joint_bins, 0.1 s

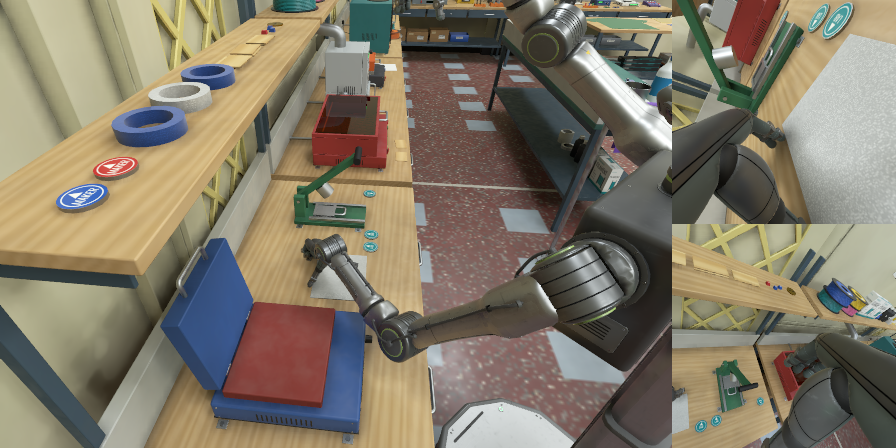R joints 126 10 27 14 -112 23, 710 11 803, 0 0 -100, 100 0 0, 114, tips 18 -13 147, 25 124 148, 5 125 149, -15 125 145, -33 123 122. L joints 32 15 74 22 -60 -44, 804 312 16, 30 29 -91, -76 65 -4, 114, tips 17 13 147, 28 -125 148, 8 -125 149, -12 -48 79, -26 -47 71. Torso joints 835. Camera -15 853 969, 62 -49 -61, -62 -78 0

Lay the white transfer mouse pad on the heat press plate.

128 128 128 128 128 128 255 128 128 128 128 128 128 128 128 128 128 128 128 128 128 128 122 126 140 126 121 131 255 129 128 128 128 128 128 128 128 128 128 128 128 128 128 128 128
